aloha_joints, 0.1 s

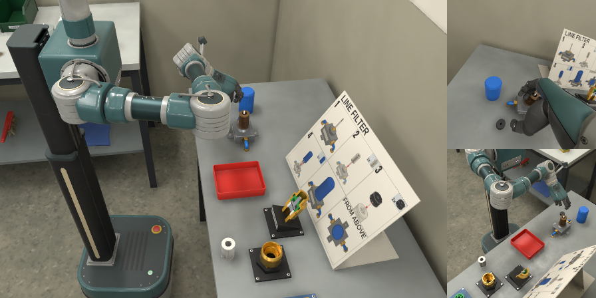R joints 91 13 -98 120 -134 89 -52, 442 140 133, 7 30 -95, 98 -20 0, 54, tips 15 12 124, 24 82 125, 6 81 125, -10 40 65, -21 40 58. Torso joints 730. Base. Camera 425 -958 968, 1 71 -70, 100 0 1
[1.589, 0.220, -1.705, 2.091, -2.331, 1.554, -0.910, 0.57, 0.015, 0.012, 0.124, 0.024, 0.082, 0.125, 0.006, 0.081, 0.125, -0.010, 0.040, 0.065, -0.021, 0.040, 0.058, 0.730, 0.000, 0.000, 0.000]

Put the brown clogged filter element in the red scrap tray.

[1.551, 0.296, -1.688, 2.127, -2.404, 1.660, -0.665, 0.57, 0.015, 0.012, 0.124, 0.024, 0.081, 0.125, 0.006, 0.082, 0.125, -0.010, 0.040, 0.065, -0.021, 0.039, 0.059, 0.730, 0.000, 0.000, 0.000]
